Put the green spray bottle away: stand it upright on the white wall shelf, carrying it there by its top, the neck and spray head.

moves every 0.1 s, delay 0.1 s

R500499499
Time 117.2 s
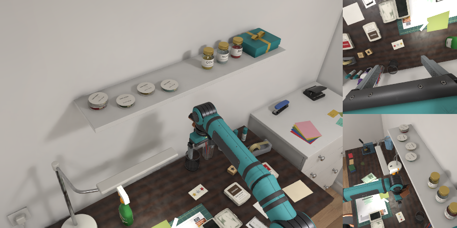C542 R537781503500600500417500444110

R500502496502501501500
R498506490504502502500
R496514480509504503500
R494521470513506505500
R492528463517508506500
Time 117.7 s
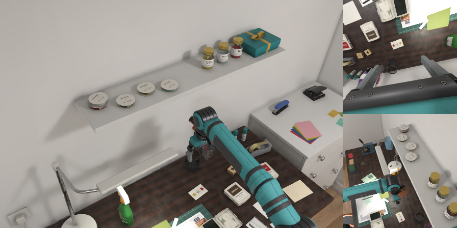C542 R536784499498600506416501446110

R490532459519509508500
R487535458520508508500
R485536458520508508500
R481536459521507508500
R477534461521506509500
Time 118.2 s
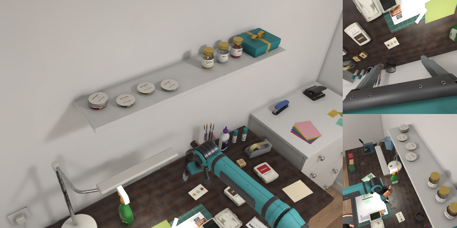C542 R531799482490593534409505458110

R470530462521504509500
R463525464521502509500
R456519466521500509500
R451514468521499509500
R447509470521498509500
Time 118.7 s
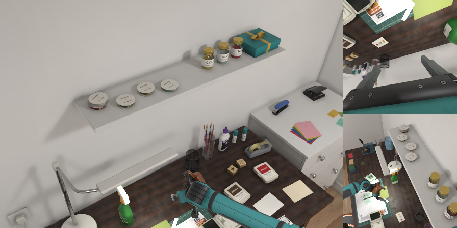C542 R517811467481576562407506464110

R443505471521497509500
R440504472521496509500
R439502472521496509500
R438503473521496509500
R439503474521497510500
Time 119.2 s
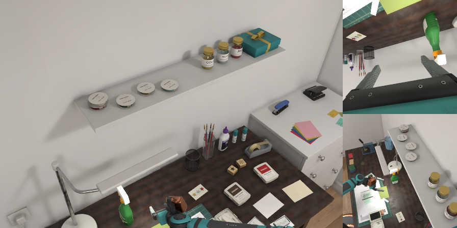C542 R492814454470551581408505462110

R440505478521497511500
R441507482521498511500
R445508488520498511500
R450509495519499511500
R460507501516499509500
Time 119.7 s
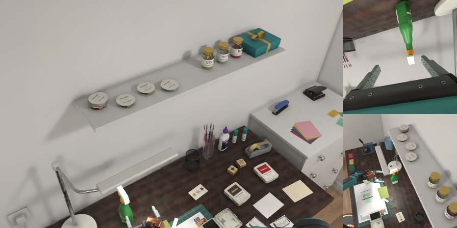C542 R467817446462519590408502460110

R471506505512500507500
R484502505507500504500
R494500503504500503500
hold
R501499500
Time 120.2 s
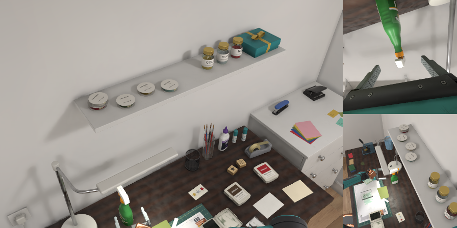C542 R457819447460503592408500460110

hold
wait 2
R502498500
R503497500
hold
hold
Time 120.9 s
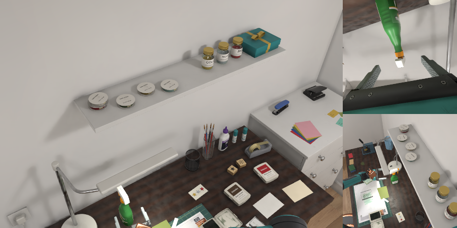C542 R457819447460503592408500460110

hold
R499499505501500500500
R496500512503500501500
R492501523505500502500
R489503530506500503500
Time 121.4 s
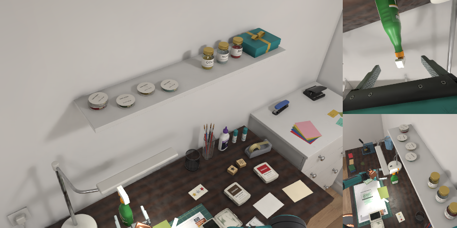C542 R456819449460501592408500460110

R488503535506500503500
R487502536505500502474
R488500533
R490498529502500501500
R493498521
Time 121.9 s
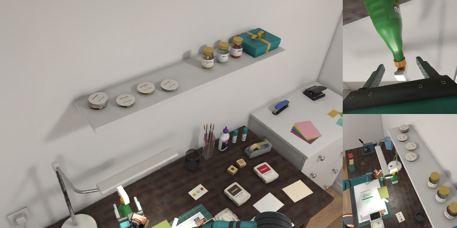C542 R450820464460494591408500460084

R495498515
R497498508
R499499504
hold
R502499500500500500460
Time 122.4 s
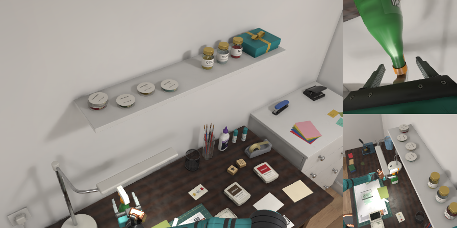C542 R448820469460493591408500460084

R502499500500500500460
R501499500500500500460
R501499500500500500460
R501498499500500500460
R502498499500500500490
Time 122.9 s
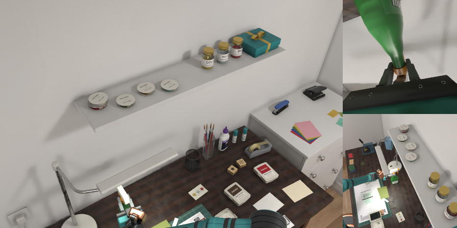C542 R448820469460493591408500460032

R502498499500500500490
R501498500500500500490
R501498500
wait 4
R504491497500501501500
R508482494500503501500
R518470488500505501500
R529461483500506500500
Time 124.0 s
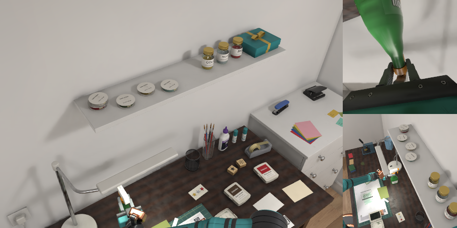C542 R449819468461493592408500461032

R541456477500507500500
R548456473500507501500
R553459472501507501500
R555460472501507501500
R556461473501507501500
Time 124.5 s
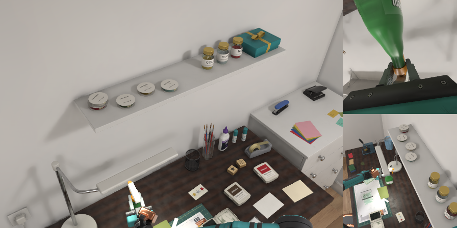C542 R465803459470494595405500470032

R557460474500507501500
R557460475500507501500
R557459477500506501500
R556457479501506501500
R556455483501505501500
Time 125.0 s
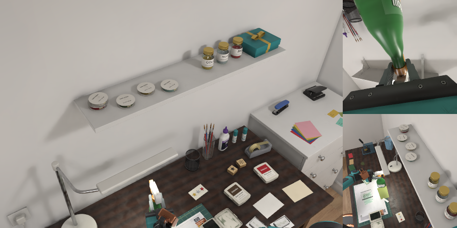C542 R489787448480494598402500480032

R553450487501505500500
R550447493501505501500
R544442499501505501500
R538439506501504501500
R531435512501504500500
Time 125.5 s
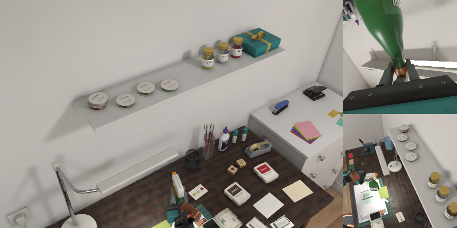C542 R511766444487494599401500487032

R526434517
R522434520501503500500
R519434522501502501500
R517433523501502501500
R515434524
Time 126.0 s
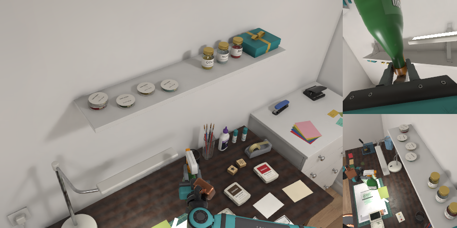C542 R522739452492494599400500492032

R513434526501501500500
R512434527
R509435529
R508435529
R505436531501499500500
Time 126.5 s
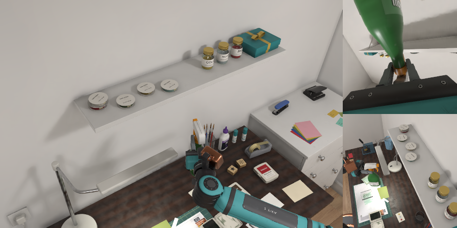C542 R527712464493494600400500493032

R503436532
R501437534501498500500
R500437535501498500500
R499438536501497500500
R499438537501497501500
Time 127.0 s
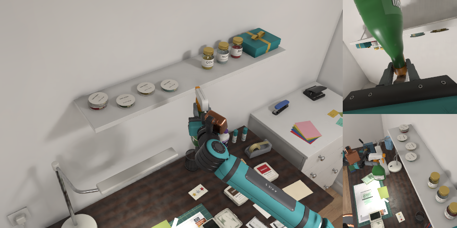C542 R528686478491494599400500491032

R498440540501496501500
R497442542501496500500
R495446546501495500500
R493451549501495500500
R491459552501494501500
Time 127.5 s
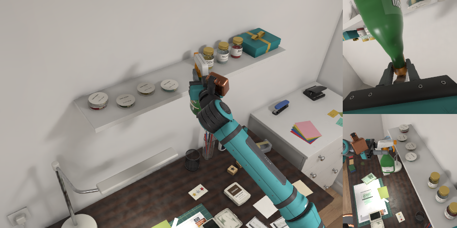C542 R527661496486494599401500486032

R489467554501493500500
R488475553502493500500
R488483552502493500500
R488490549501493500500
R488496546501493500500
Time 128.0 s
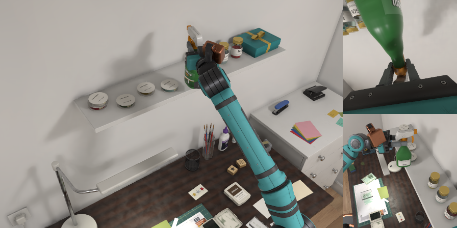C542 R521648519476494597403500476032

R488500543501492500500
R488505539501493501500
R489510535501492500500
R489515529500493500500
R492517521500493500500
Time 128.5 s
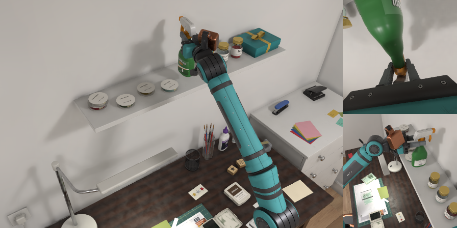C542 R515649538465493594406500465032

R494516512500495500500
R498509504
R499503500
R499499499500499500500
hold
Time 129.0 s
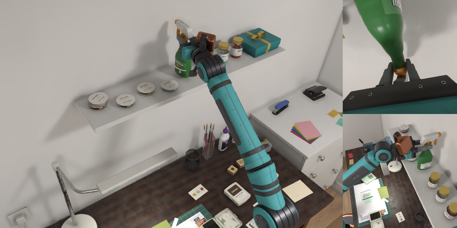C542 R513655544459493591409500459032

hold
hold
R501498498
hold
R501499499
R501500499
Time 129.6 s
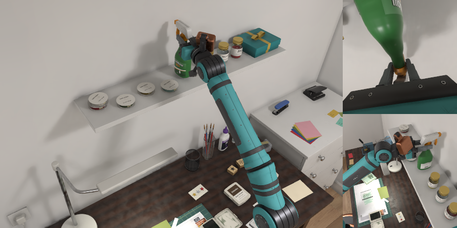C542 R512656544459493591409500458032

R501502499
R501504498
R501504498
R501504499
R501503499
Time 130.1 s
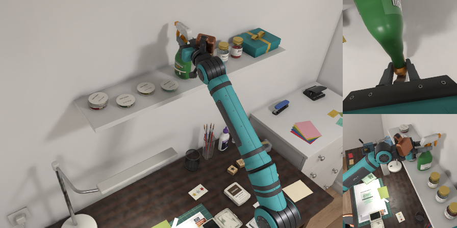C542 R513657544459493591409500458032

R500503499
R501498499
hold
hold
R501498498
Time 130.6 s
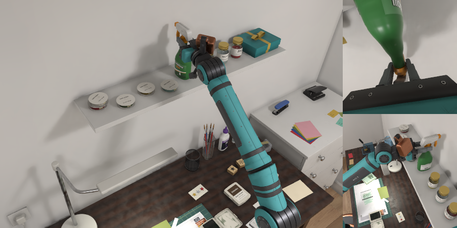C542 R513658544459494591409500458032

hold
hold
R500498498500500500528
R500499498
R500500499
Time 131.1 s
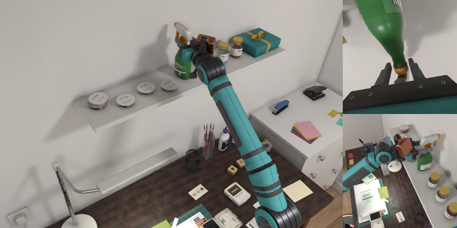C542 R513658544459493591409500458057

hold
hold
R502499495
R505498489500500500530
R510498478
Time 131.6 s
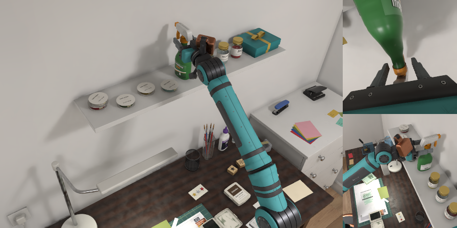C542 R513658544459493591409500458062

R514497468500500500538
R518498458
R521499452
R521499451
R520499454
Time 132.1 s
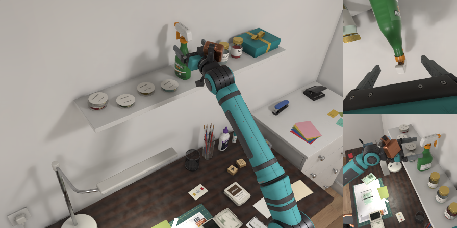C542 R520658529459493591409500458110

R516500464
R511501475
R507501485
hold
hold
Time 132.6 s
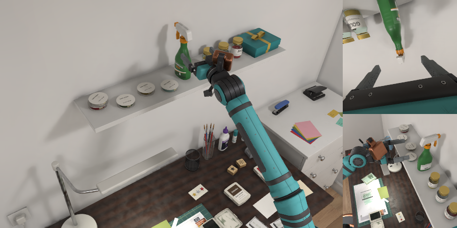C542 R525658517459493591409500459110

hold
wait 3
R500499497
hold
hold
hold
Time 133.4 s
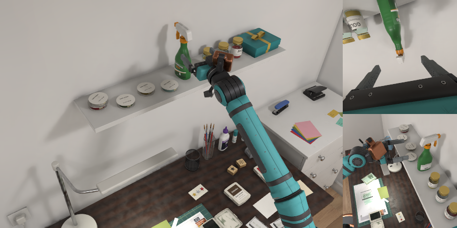C542 R525658516459493591409500458110

hold
hold
hold
hold
hold
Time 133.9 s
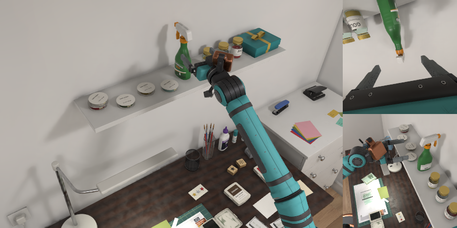C542 R525658516459493591409500458110

hold
hold
hold
hold
hold
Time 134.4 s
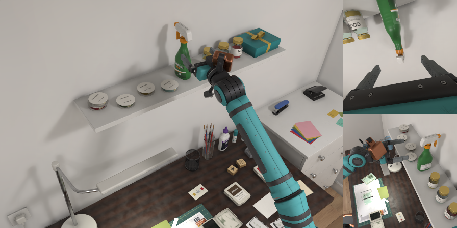C542 R525658516459493591409500458110

done
